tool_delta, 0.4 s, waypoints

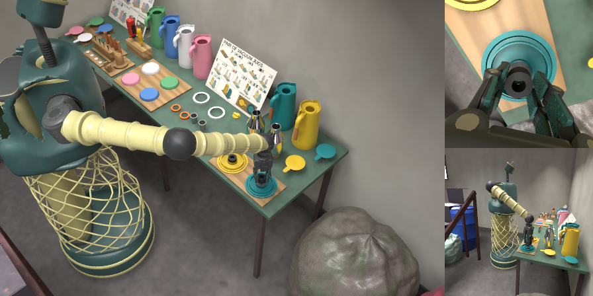R 161 1585 1226, 1 100 0, 100 -1 5, 39. Base. Camera 1665, -1 75 66, 100 1 0

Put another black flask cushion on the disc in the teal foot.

R501501504500500500497 B500500500
